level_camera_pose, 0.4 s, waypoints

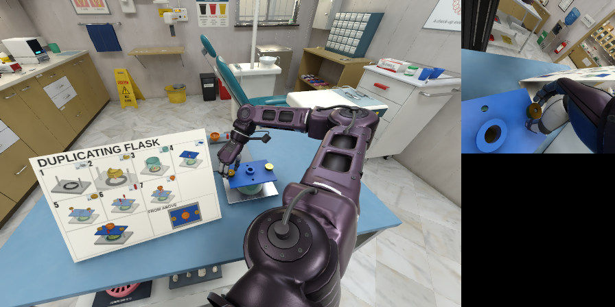R 1 430 390, 0 100 0, -70 0 -71, 33, tips 13 16 104, 19 62 106, 5 61 105, -8 34 55, -18 33 50. Base. Head -57 41. Camera 530, 0 66 75, 100 0 0
R500607347500600500430500429033t500500500i500500500m500500500r500500500l500500500 B500500500 E500500

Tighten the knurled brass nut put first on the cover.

R500608347500600500430500429020t500508500i500492499m500496500
